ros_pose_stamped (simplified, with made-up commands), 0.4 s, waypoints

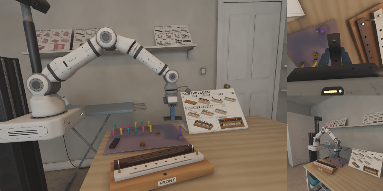R 721 0 168, 1 0 -100, -16 -99 0, 31. Base. Camera 550 -695 406, 2 99 -15, 100 -3 -6
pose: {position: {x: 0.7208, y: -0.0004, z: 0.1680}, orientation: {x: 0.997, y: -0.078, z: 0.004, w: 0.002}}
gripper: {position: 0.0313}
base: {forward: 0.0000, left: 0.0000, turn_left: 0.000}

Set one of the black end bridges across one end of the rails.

pose: {position: {x: 0.7440, y: -0.0755, z: 0.1526}, orientation: {x: 0.934, y: -0.357, z: 0.003, w: 0.002}}
gripper: {position: 0.0013}
base: {forward: 0.0008, left: 0.0000, turn_left: 0.000}
